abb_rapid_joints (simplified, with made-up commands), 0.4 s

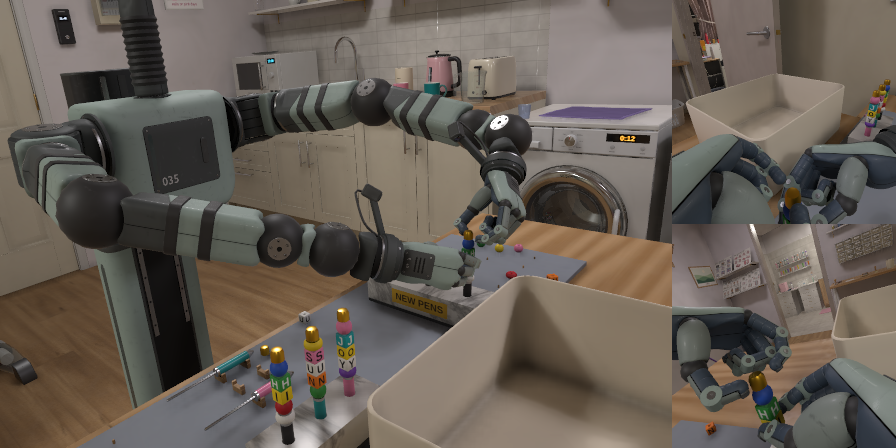R joints 85 16 77 67 2 2 -12, 663 103 108, 2 93 -37, 100 -2 0, 1, tips 13 31 104, 13 50 104, 6 38 53, -8 37 46. L joints 100 20 43 37 -18 -58 -10, 669 101 141, -34 -63 -70, -88 47 1, 14, tips 16 -20 91, 14 -57 91, 6 -37 58, -8 -34 52. Torso joints 644. Base. Camera 1002 -510 410, -66 68 -32, 74 67 -8
T_ROB_R: MoveAbsJ [85.1,16.1,76.8,67.5,2.1,2.2,-11.9], v10, fine, tool0;
T_ROB_R: g_MoveTo 1.0;
T_ROB_R: Set_thumb [13.2,30.7,103.9];
T_ROB_R: Set_index [13.2,50.3,104.4];
T_ROB_R: Set_middle [5.7,38.2,52.6];
T_ROB_R: Set_ring [-8.3,36.5,46.4];
T_ROB_L: MoveAbsJ [100.2,19.6,43.4,37.2,-17.5,-57.9,-9.6], v10, fine, tool0;
T_ROB_L: g_MoveTo 14.1;
T_ROB_L: Set_thumb [16.1,-20.2,90.9];
T_ROB_L: Set_index [14.4,-56.6,90.9];
T_ROB_L: Set_middle [5.5,-37.3,58.2];
T_ROB_L: Set_ring [-8.3,-34.5,51.5];
Set_torso [643.9];
Set_base [0.0,0.0,0.0];

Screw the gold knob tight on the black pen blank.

T_ROB_R: MoveAbsJ [85.1,16.2,76.8,67.6,2.1,2.2,-11.9], v10, fine, tool0;
T_ROB_R: g_MoveTo 0.0;
T_ROB_R: Set_thumb [18.7,68.8,79.3];
T_ROB_R: Set_index [21.3,15.7,82.1];
T_ROB_R: Set_middle [5.7,38.2,52.5];
T_ROB_R: Set_ring [-8.2,36.6,46.3];
T_ROB_L: MoveAbsJ [115.0,25.8,33.9,67.9,-10.3,-26.5,-2.8], v400, fine, tool0;
T_ROB_L: g_MoveTo 15.4;
T_ROB_L: Set_thumb [14.2,-20.2,90.9];
T_ROB_L: Set_index [14.5,-59.0,91.4];
T_ROB_L: Set_middle [5.5,-36.3,62.2];
T_ROB_L: Set_ring [-8.3,-33.5,55.5];
Set_base [0.0,0.1,0.0];
